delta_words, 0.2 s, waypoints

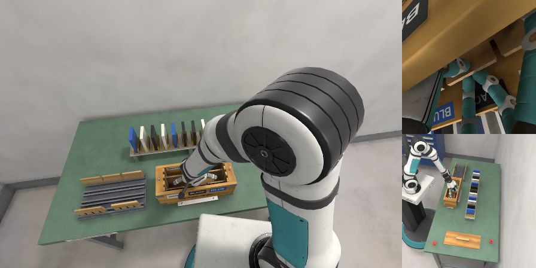R -28 744 357, -2 92 39, -14 -39 91, 9, tips 0 -12 145, 90 -29 145, 7 10 146, -8 11 146, -90 -29 145. Base. Camera 826, 0 79 62, 100 0 0

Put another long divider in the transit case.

R up 10 away 1 tipaway 0 open 16t500497501i500500500m505511503r495509504l500500500 B500500500
